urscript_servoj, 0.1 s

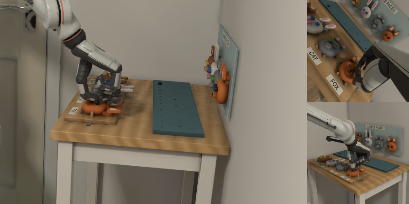R joints 47 -9 129 29 45 -83, 435 -251 37, -1 0 -100, 100 -6 0, 0, tips 24 57 155, 26 76 157, 9 62 105, -14 57 94, -30 55 85. Torso joints 318. Base. Camera -7 -1598 460, 40 87 -28, 92 -39 8
servoj([0.8277, -0.1578, 2.2563, 0.5098, 0.7886, -1.4569])
rq_move(255)
set_thumb([0.024, 0.057, 0.155])
set_index([0.026, 0.076, 0.157])
set_middle([0.009, 0.062, 0.105])
set_ring([-0.014, 0.057, 0.094])
set_little([-0.030, 0.055, 0.085])
set_torso([0.318])
set_base([0.000, 0.000, 0.0000])

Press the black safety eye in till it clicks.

servoj([0.8288, -0.1431, 2.2768, 0.5470, 0.7588, -1.4867])
set_thumb([0.026, 0.066, 0.149])
set_index([0.028, 0.066, 0.151])
set_middle([0.009, 0.062, 0.103])
set_ring([-0.014, 0.057, 0.093])
set_little([-0.030, 0.056, 0.083])
